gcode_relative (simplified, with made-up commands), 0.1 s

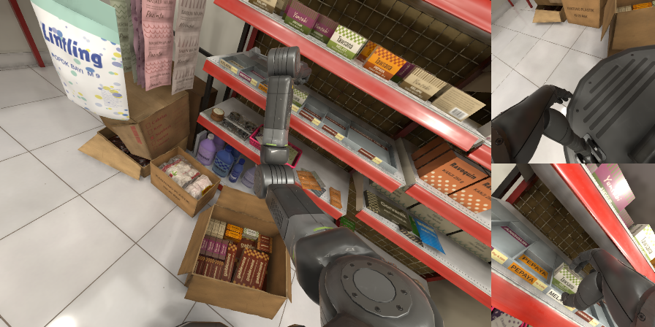R 569 -700 830, 1 -58 -82, 25 -79 56, 50, tips 15 15 124, 23 79 125, 6 79 125, -10 41 66, -21 39 59. L 170 131 304, -35 -13 -93, -91 28 31, 96, tips 15 12 123, 21 -106 124, 4 -106 125, -13 -107 122, -28 -104 102. Base. Head -48 29. Camera 287 -69 1050, 30 -65 -70, -66 -67 34

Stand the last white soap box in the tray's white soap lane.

T1 G91 G1 X-0.2 Y1.1 Z0.1
